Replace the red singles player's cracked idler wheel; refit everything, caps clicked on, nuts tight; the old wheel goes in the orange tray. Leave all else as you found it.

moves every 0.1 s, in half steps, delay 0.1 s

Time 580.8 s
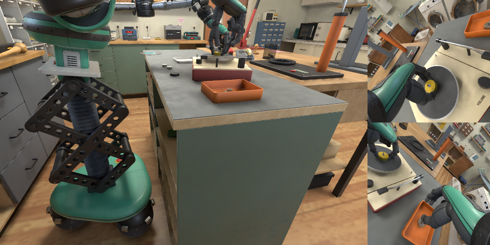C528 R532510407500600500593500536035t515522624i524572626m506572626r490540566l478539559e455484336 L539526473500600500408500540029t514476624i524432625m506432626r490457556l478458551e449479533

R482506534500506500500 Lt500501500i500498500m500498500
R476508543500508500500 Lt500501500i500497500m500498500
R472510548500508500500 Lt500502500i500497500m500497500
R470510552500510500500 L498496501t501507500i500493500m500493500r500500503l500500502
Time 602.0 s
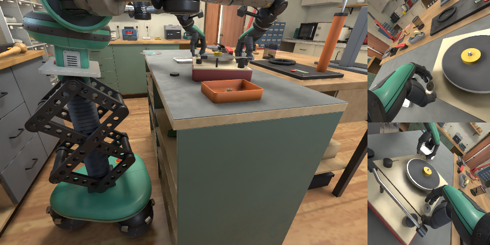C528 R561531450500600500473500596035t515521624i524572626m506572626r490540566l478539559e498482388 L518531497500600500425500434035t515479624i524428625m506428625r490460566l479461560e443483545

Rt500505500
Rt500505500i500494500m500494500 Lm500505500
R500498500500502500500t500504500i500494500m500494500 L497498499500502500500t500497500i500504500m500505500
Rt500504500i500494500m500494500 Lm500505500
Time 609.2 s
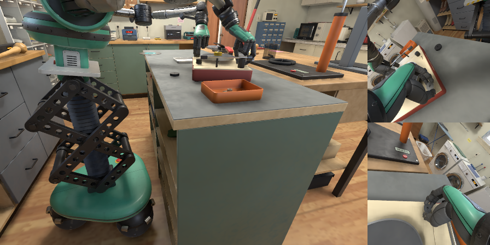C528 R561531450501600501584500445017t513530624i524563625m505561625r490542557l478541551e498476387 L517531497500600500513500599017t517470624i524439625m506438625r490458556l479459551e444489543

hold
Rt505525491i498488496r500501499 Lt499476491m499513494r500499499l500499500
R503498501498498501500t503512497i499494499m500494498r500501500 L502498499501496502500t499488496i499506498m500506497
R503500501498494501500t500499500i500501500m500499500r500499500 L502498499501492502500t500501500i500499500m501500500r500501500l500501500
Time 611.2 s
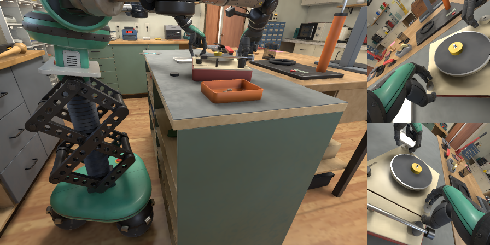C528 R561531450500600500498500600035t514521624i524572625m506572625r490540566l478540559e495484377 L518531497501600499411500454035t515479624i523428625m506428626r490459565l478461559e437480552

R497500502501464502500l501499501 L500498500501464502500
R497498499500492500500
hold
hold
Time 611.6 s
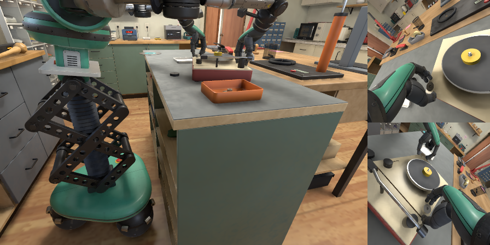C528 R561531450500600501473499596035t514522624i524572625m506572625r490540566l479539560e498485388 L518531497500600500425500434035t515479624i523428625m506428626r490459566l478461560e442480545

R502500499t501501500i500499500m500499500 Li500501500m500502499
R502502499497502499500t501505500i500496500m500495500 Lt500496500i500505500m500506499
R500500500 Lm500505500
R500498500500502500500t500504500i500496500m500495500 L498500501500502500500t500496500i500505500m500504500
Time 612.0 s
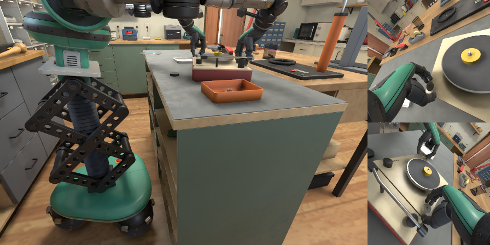C528 R561531450500600500473500596030t515524624i524569625m506569625r490540566l479539560e498485387 L518531497500600500425500434030t515477624i524431625m506432625r490459566l478461560e442480545

Rt500504500i500496500m500495500 Lt500496500i500505500m500504500
R500500500500502500500t500504500i500496500m500495500 L500500500500502500500i500505500m500505500
R498500501500502500500t500504500i500495500m500495500 L500500500500502500500t499496500i500505500m500505500
R498500501500510500500t500499500i500495500m500495500e497494485 L499500498500510500500t499499500i500505500m500499500
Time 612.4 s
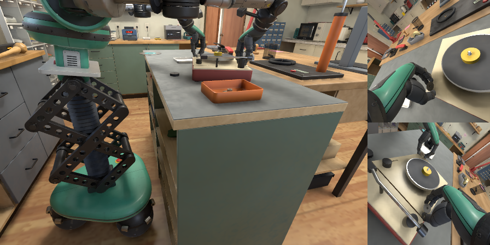C528 R561531450500600500475500597021t515528624i524565625m506563626r490540566l479539560e498485387 L518531497500600500424500435022t515473624i524436626m506436626r490459566l478461560e442480546

R500500500500544500500t500506498i500498499m500497498e486490447 L499500498500544500500t500499500i500501500m500501500
R501500497500580500500t502518495i499494498m500494497r500500498l500500498 L499500498500580500500t501489497i499505498m500507497r500500499l501499499
R498500497500596500500t503528490i498490496m500490494r500500497 L498498501498596501500t502478493i498510496m499512495r500500497l501500497
R497500499502598499500t504528490i498488496m499488495l501500497 L497498502498598501500t502472490i498513495m499514494l501500497e453506552
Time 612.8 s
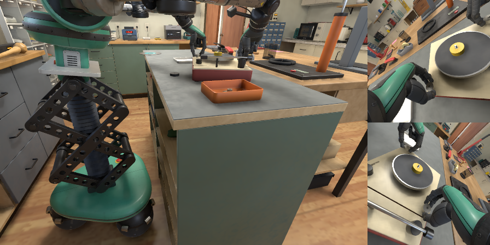C528 R561531450500600499513501599018t515530624i524564625m506562625r490540565l479539559e495483378 L518531497500600500405500468019t516472624i524438625m506437625r490459566l479461559e438480551

R498500501502594499500i498486495m499486494r500500497 L499498503500596500500r500500497l501500497
R497498502500592500500r500500497l501501497e485474474 L499498503499594498500t501474490i498514495m500514494r500500497l501500497e470502528
R497500502500590500500r500500497 L499498503497592499500
R498500504499592498500r500500497l500500498 L499498503497592499500t500474490r500500497l500500498
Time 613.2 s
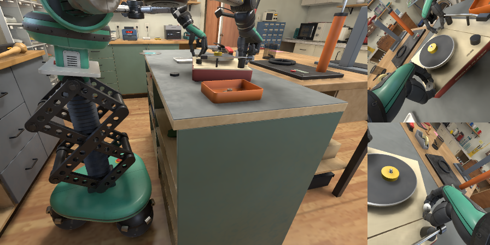C528 R561531450500600500572500570017t514530624i524563625m505561625r490540561l479540555e490479367 L517531496499600501406499534017t517470624i524439625m506438625r491460561l480461555e430481559

R499500503497594499500r500500497l500500498e514502524 L501498502497594499500
R499500503497598499500 L502498503497600499500r499500497l500500498
R499500503497604499500 L502498503498604501500e545524452
R501500502497610499500m500487494r499501499l500501499 L503498501498610501500
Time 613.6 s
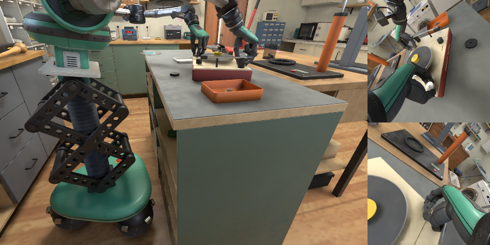C528 R561531449500600500600500508016t514530624i524563625m505561625r491540558l479540553e492478371 L517531497500600500449499586017t517470624i524439625m507438625r490460558l479461553e432487558

R501500502497612499500 L503498501497612499500r500499499l500499499
R501498502497586499500t506527489r500501499l500501499e522496579 L502496499497586499500
R502498503497542499500 L502496499498542501500
Rr500501499l500501499 L502496499500512500500t499474490r500499499l500499499
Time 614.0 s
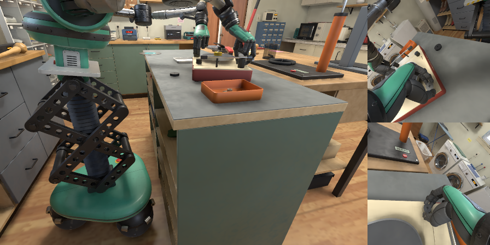C528 R561531450500600500584500445017t514530624i524563625m506561625r490541557l478541552e498477387 L517532497500600500512500599017t517470624i524439625m507438625r490459557l479460552e444489543

hold
Rt506526490m500488495 Lt499475490i498512495
R503498501500498500500t503513497i499494499m500494498 L502496499500498500500t499487496i499506498m500506497
R503498501500494500500t499500500i500501500m499500500 L502496499500494500500t501500500i500499500m500501500r500500501l500501501
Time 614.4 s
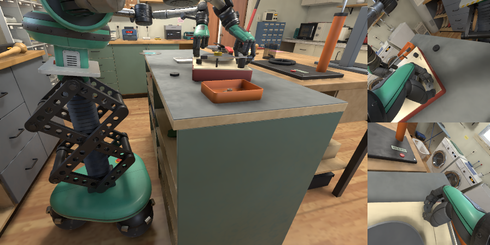C528 R561531450500600500583500444017t514530624i524563625m506561625r490542556l478542551e498477388 L517532497500600500514500599017t517470624i524439625m507438625r490458557l478459551e445488541

R503500501500486500500t500499500m500501500 L502498499500486500500t500501500m500499500
R501500502500478500500t500499500i500502500m500502500 L502498499500478500500t500501500i500498500m500499500
R501500502500454500500t500499500i500502500m500502500 L500496500500454500500t500501500i500498500m500498500e471496546
R500500500501422502500t500498500i500503500m500503500 L500490500500422500500t500502500i500497500m500497500
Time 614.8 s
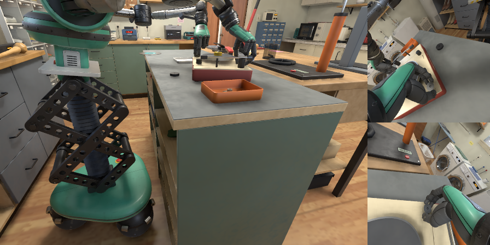C528 R561531450501600500589500455022t514527624i524565625m506563626r490542556l478542551e498477386 L518531497500600500501500600022t517473624i524437625m507436626r490458557l478460552e443489544

R499500498501402502500t501494499i500507500m500509499r500498503l500498503e474502426 L498488501500402500500t499506500i500492500m500493500r500501503l501500502
R497498499500398500500t501493499i500505500m501510499r500499506l500499503 L498492501500396500500t498505500i499491500r500501504l500499504
R497498499502400499500t501496500i499504500m501507500l501498506 L499498498500400500500i499494500l501501505
R500500500503402501500t500499500m500501500r500500503 L499500498499404498500i500499500r500500502l500500502
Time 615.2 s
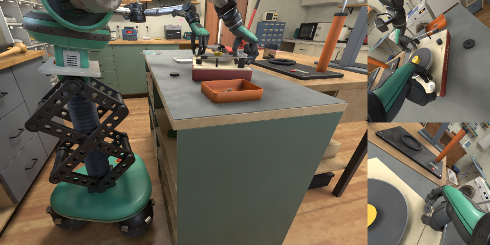C528 R561531450500600499598500521035t515521624i524571625m506572625r490540561l478540554e493477372 L517530497499600501438499578034t516478624i524428625m507429626r490459561l478460555e433485557

R503498498503406501500t500501501m500499501r500500502l500500503 L500500500499406498500i500501500r500500502l500500502e487476513
R503498498502408499500r500500502l500500502 L500506500500406500500r500500502l500500502
R502498499502408499500r500500502l500500502e507512510 L502512499500406500500r500500502
R503496501503406501500r500500502 L502504499502404499500r500500502
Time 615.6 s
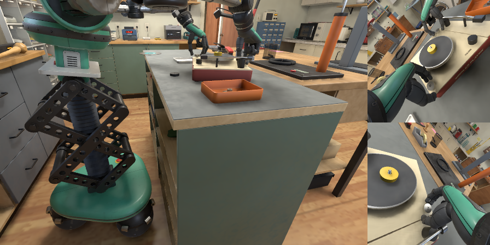C528 R561531450500600499563501578036t515521625i523572625m506572625r490540564l478539558e490481367 L517531497500600500403500523035t515479624i524428625m507429626r490460563l478460558e430481560

R501498502503402501500r500500502 L500502500502402499500r500500502l501500501
R498500501500398500500 L502498499502398499500r500500502
R498498501500398500500 L503500501501396502500
R498498501502424499500 L500498500501424502500
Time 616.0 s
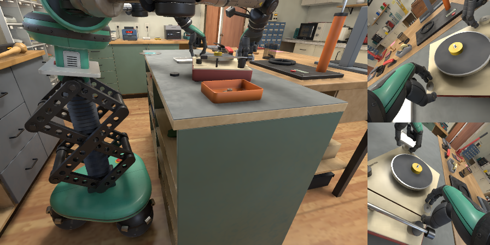C528 R561531450500600500497500600035t515521625i523572625m506572626r490540566l478539559e495484377 L518531497501600499411500454035t515479624i524428625m507429626r490460566l479460559e437479552

R498500501502464499500 L498500501503464501500
hold
L497498499
R500498500498500501500
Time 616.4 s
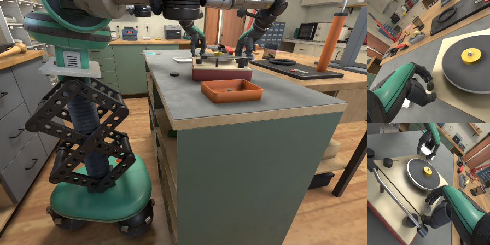C528 R561531450500600501473499596035t515521625i523572625m506572626r490540566l478539559e498485387 L518531497501600500425501434035t515479624i524428625m507429626r490460566l479460559e443479545

hold
Rt500505500i500497501m500495500 Lt500496500i500504500m499505500
Rt500506500i500496501m500494500 Lt500495500i500505500m499506500
R499498498500502500500t500506500i500495500m500494500 Lt500495500i500505500m500506500
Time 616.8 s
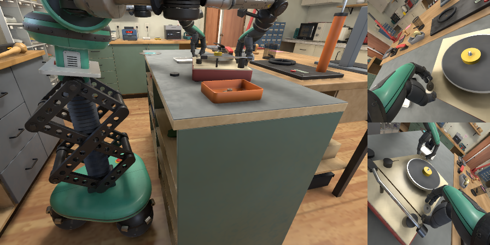C528 R561531450500600500473500596029t515525625i523569626m506568626r490540566l478539559e498485388 L518531497500600500425500434029t515476624i524431625m506432626r490460566l479460559e443479545

Rt500505500i500493500m500494500 L500500500500502500500t500495500i500505500m500506500
R500500500500502500500t500505500i500493500m500494500 L500500500t500496500i500505500m500506500
Rt500500499i500494500m500494500 Lt499498500i500505500m500501500
R500500500500502500500t501508497i500496498m500496498 L498500501500502500500t499501500i500505500m500500499
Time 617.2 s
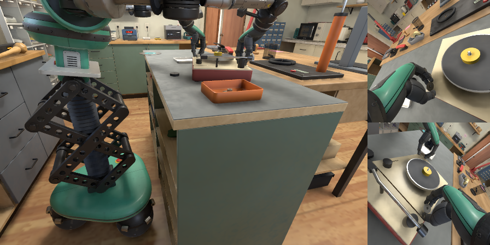C528 R561531450500600500474500597020t515527625i524563626m506563626r490540566l478539559e498485387 L518531497500600500425500434021t516473625i524437626m506437626r490460566l479460559e443479545

Rt502519494i499492497m499493496r500500497l501500498 Lt500497499i500501499m500503498
R499500498499514498500t503529489i498488495m499489494e494492477 L499500498498514501500t501486496i499505498m500509497r500500498l500500499
R500500500499552498500t503529489i498486495m499488494r500500497l501500497 L499500498498552501500t502477493i498509497m500512496r500500497l500500497
R500500500500586500500r500500497 L498500501498586501500e455500558
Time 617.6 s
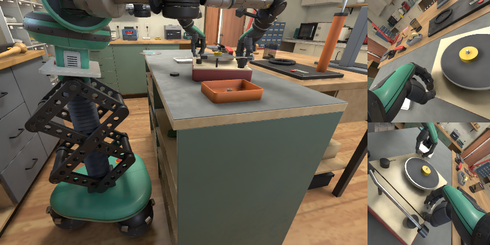C528 R561531450500600500482501598017t514530624i524563625m506562625r490540563l479539558e498485386 L518531497500600500419500441019t516472624i524438625m506438625r490460565l479460559e442479546

R497500499502598499500t504527490r500500497l500500498 L498500501500598500500i499509497r500500497l501500498
R498500501500596500500i497486495r500500497l500500498 L498500501500596500500t501476492i498511496m499513495r500500497l501499498
R498500501500594500500r500500497l500500498e480474460 L500500500497594499500t501473490i498513495m499514494l500500498
R498500501500592500500 L498500501497592499500t501472489m499515493r500500497l500500498e473502524
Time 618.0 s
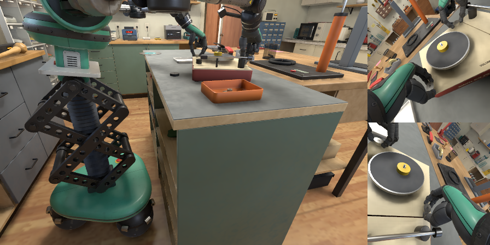C528 R561531450500600499548501588017t514530624i524563625m506561624r490540560l479539555e492483370 L518531497500600501400500505017t517471624i523439625m507438626r490460561l479460555e433480557

R498500501500592500500r500501497l500501498 L498500501498592501500l500500498
R498500501500592500500e505498511 L500500500498592501500r500499497l500499498
R498500501498594501500 L500500500498594501500
R500500500497600499500t506527490r499501499l500501498 L500500500498600501500
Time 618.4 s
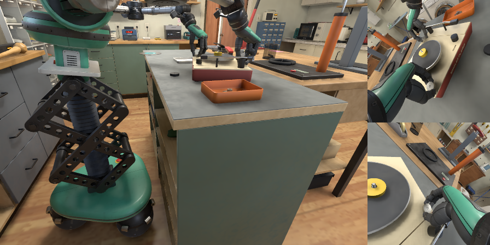C528 R561531450500600501592500540017t513531624i524563625m505562625r490541557l479540553e490479367 L517531497500600501424499565017t517471624i524439625m507438625r491459558l479459553e430483560

R501500502497606499500 L500500500498606501500r499499499l500499498
R501500502497610499500 L500500500498610501500
R501500502497610499500r500502499e532494592 L500498500498610501500
R500500500497578499500 L500498500498578501500t500473490m498514494r500499499e551494429
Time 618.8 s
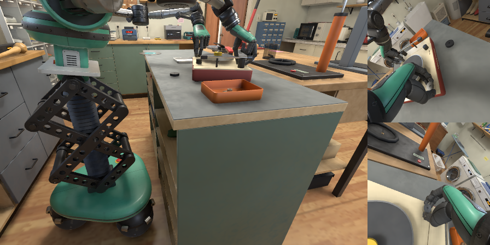C528 R561531450500600501594500466017t514530624i524563625m505561625r490542556l478541551e495479379 L517531497500600500489500599017t517470624i524439625m507438625r490458557l478458551e438489550

R502498499497536502500 L500498500498536501500
R502498499
R500500500498502501500
L502498499
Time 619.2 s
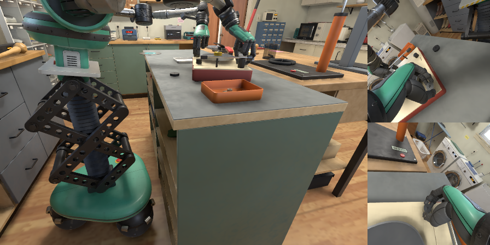C528 R561531450500600500583500444017t514530624i524563625m505561624r490543556l478541551e498478388 L517532497500600499515501599017t517470624i524439625m505438625r490458556l478458551e445488541

hold
Rt505524492i498487496m500490497 Lt499476491i498511496m500512495
R502500499498498501500t502510498i499495499m500496499 L502498499502496499500t499490497i499504499m500505498
R502500499498494501500t500499500i500501500m500500499 L502498499502492499500t500501500i500499500m500499500
R502500499498486501500m500501500 L502498499500484500500t500501500i500499500
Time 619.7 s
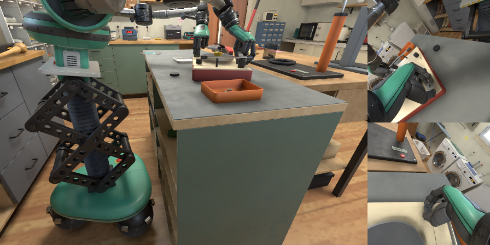C528 R561531450501600500584499445018t514529624i524563626m505562625r490543556l478541551e498478388 L517531497500600500513500599018t517471624i524438625m505438626r490458556l478458551e445488541

R500500500499474503500t500499500i500502500m500502500 L500498500500474500500t500501500i500498500m500498500
R500500500501446502500t500499500i500502500m500503500 L500496500500446500500t500501500i500498500m500498500e466496553
R500500500501416502500t500496500i500504500m500505500 L500490500500416500500t500503500i500496500m500495500
R499500498500400500500t501493500i500506500m500508500r500499502l501498503 L498490501500400500500t499506500i500492500m500492500r500502503l500501501
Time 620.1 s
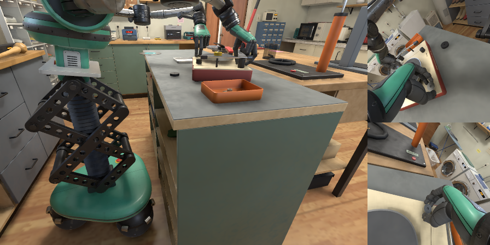C528 R561531450500600500596500471023t514527624i524566625m505565625r490543556l478541551e497478383 L518531497500600500484500599024t517474625i524435625m505435626r490458556l478458551e441488547

R499500498502398499500t501495500i500506500r500498506l500498505 L498494501500398500500t499505500i500492500m501494500r500502506l500502505
R500500500503400501500m501504500r500499504l500499504e474504448 L499498498500400500500t499502500i500496500r500502505l500501504e461462539
R502500499503404501500r500497504l500500502 L499498498500404500500l501501506
R502498499503406501500r500499505l501500502 L499502498500406500500r500500502e490484510
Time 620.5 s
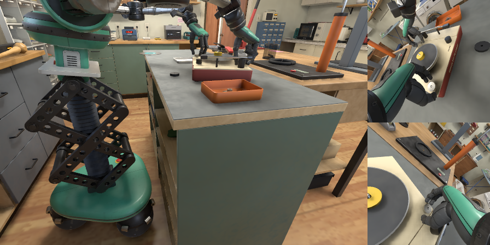C528 R561531450500600499591500541035t515521624i524572625m506572625r490541561l478540555e491480369 L518530497500600501423499564035t516479625i524428625m506428626r490460561l478460555e431483559

R501500497503408501500 L500510500499406498500r500500502l501501504e505508497
R502498499502408499500t500501500r500501503 L502510499501406497500r500500502l500500502
R501498502502406499500l500500502 L503504501502404499500r500500502l500500501
R501498502500402500500r500500501 L500502500501402502500r500500502
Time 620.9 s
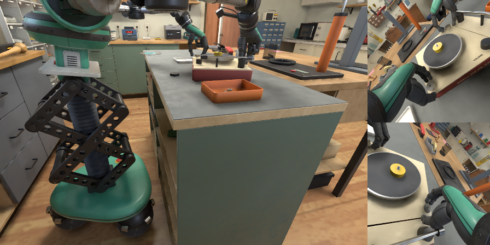C528 R561531450500600499546500589035t515521624i524572625m506572625r490540565l479539557e491482368 L517531497500600500400500503035t516478625i524428625m506428626r490460564l479461559e431481559

R500500500501398502500l500500502 L500500500501398502500r500500502
R498498501503400501500 L500500500503398501500e556494430
R498498501502432499500 L500498500503430501500
R498498501
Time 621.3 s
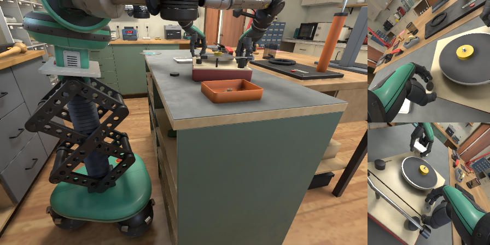C528 R561531450500600501479499598035t515522624i524572625m506572625r490540566l479539559e497486383 L518531497501600500421500438035t516478625i524428625m506428626r490460566l479461559e440481548

R497498499497494499500 L497498499501494502500
hold
R500500500500500500500 L498500501
hold
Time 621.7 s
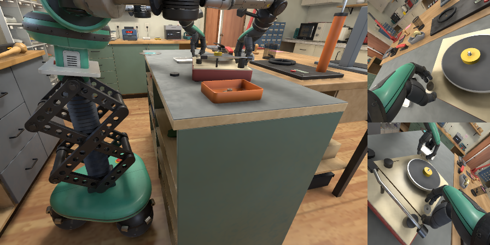C528 R561531450500600500473500596035t515522624i524572625m506572625r490540566l479539559e498486388 L518531497500600500425500434035t516478625i524428625m506428626r490460566l479461559e443480545

Rt500502500i499497500m500498500 Lt499497500i500502500m500503500
Rt500505500i499495500m500495500 Lt499494500i500505500m500506500
Ri500495500
R500498500500502500500t500504500i500495500m500495500 L500500500500502500500t500495500i500505500m500506500
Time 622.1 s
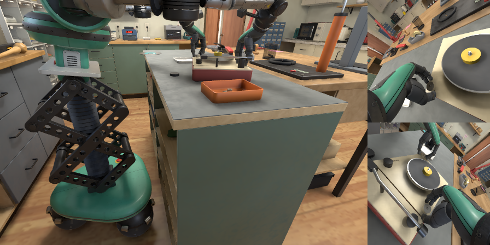C528 R561531450500600500473500596028t515525624i523568625m506569625r490540566l479539559e498486388 L518531497500600500425500434027t515474625i524431625m506433626r490460566l479461559e443480545

Rt500504500i500495500m500495500 Lt500495500i500505500m500506500
R500500500500502500500t500504500i500495500 L500500500500502500500t500499500i500505500m500506500
R500500500500502500500t500499500i500497500m500495500 Li500505500m500501499
Rt500499500i500500499m500495500 L500500500500502500500t500500499i500505500
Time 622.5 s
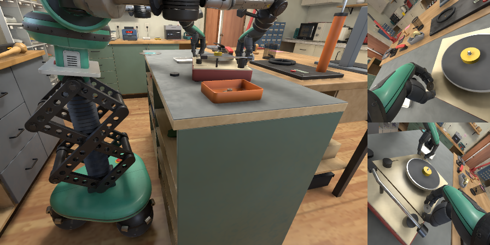C528 R561531450500600500474500597021t515528625i524564626m506564625r490540566l479539559e498486387 L518531497500600500424500435021t515473625i524437625m506437627r490460566l479461559e442480545

R500500500500506500500t500506499i499496499m500499499 L499500498500506500500t501492498i499502499m500505498
R499500498500540500500t501518495i499491497m500495497r500500498l500500498e488492450 L499500498500540500500t502481495i499506498m500510497r500499498l500500498
R499500498499580498500t502523493i499489497m499493496r500500497l501500497 L497500499498578501500t502476493i498508497m499512496r500500497
R499500498500598500500t503523493i498489497m499492497 L498500501498598501500t502476492i499509496m499512495r500500497l501500497
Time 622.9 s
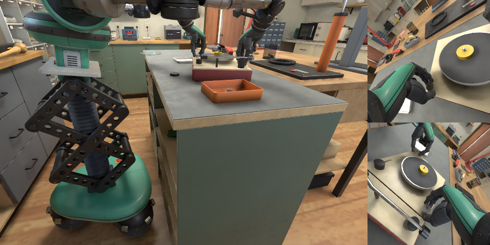C528 R561531450500600500493500600018t514529624i524563625m507562625r490540565l478539558e497485383 L518531497500600500413500450018t516472624i524438625m507438626r490460565l479461558e441480548

R497500499500600500500t504524492i497487496m499490496r500500497l501501498 L498500501497600499500t501475491i498511496m499514494r500500497e451508553
R498500501500596500500t505526490i497486495m500489495r500500497l500500498 L500500500497598499500t501473489i498513495m500515493r500500497l501499498
R498500501502592499500t506527490i498484495m500488495l500500498 L501500502497594499500t501472489m500516493r500500497l500500498e470502528
R498500501500592500500r500500497l500500498 L501500502497592499500r500500497l500500498
